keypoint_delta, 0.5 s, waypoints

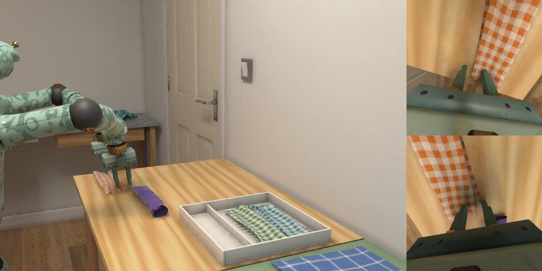R -292 495 1481, 10 99 11, 90 -13 42, 33. L -376 497 1669, 15 99 -1, -90 13 -42, 33. Base. Camera 521, 0 21 98, 100 1 0

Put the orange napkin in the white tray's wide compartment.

R500508499504500503496501499 L500506499 B500500500
